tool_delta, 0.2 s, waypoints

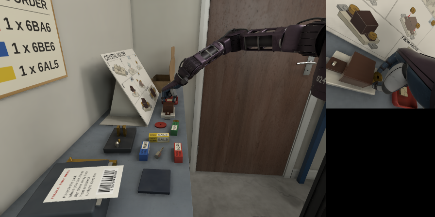R 25 278 758, 0 100 0, -93 0 38, 11, tips 9 22 104, 14 53 106, 6 38 53, -8 35 47, -18 35 43. Base. Camera 310, 0 37 93, 100 0 0

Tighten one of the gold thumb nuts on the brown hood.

R499500500500500493504t501496500i501504500m500500501r500500500l500500500 B500500500
